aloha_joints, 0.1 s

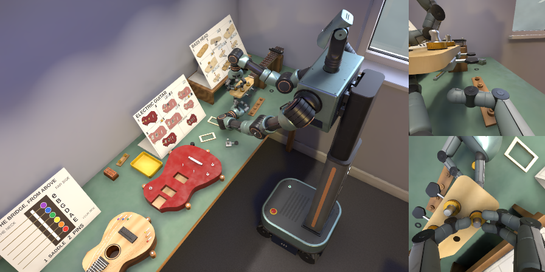R joints 42 -15 69 -12 -111 -35, 604 -116 145, 0 0 -100, 75 66 -1, 16, tips 0 -18 129, 12 16 130, -12 15 131. L joints 32 -11 32 78 -85 -30, 506 -114 82, -12 -99 -5, -99 13 -9, 57, tips 0 -28 106, 12 -103 129, -12 -100 131. Torso joints 755. Base. Camera -243 1240 1497, 43 -52 -74, -81 -59 -6
[0.564, -0.198, 0.555, 1.367, -1.492, -0.526, 0.45, 0.000, -0.028, 0.106, 0.012, -0.103, 0.129, -0.012, -0.100, 0.131, 0.730, -0.269, 1.200, -0.216, -1.942, -0.617, 0.13, 0.000, -0.018, 0.129, 0.012, 0.016, 0.130, -0.012, 0.015, 0.131, 0.755, 0.000, 0.000, 0.000]

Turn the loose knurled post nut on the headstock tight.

[0.554, -0.199, 0.579, 1.363, -1.490, -0.533, 0.46, 0.000, -0.028, 0.106, 0.012, -0.107, 0.125, -0.012, -0.100, 0.131, 0.729, -0.269, 1.201, -0.218, -1.942, -1.010, 0.17, 0.000, -0.021, 0.129, 0.012, 0.019, 0.130, -0.012, 0.018, 0.131, 0.756, 0.000, 0.000, 0.000]
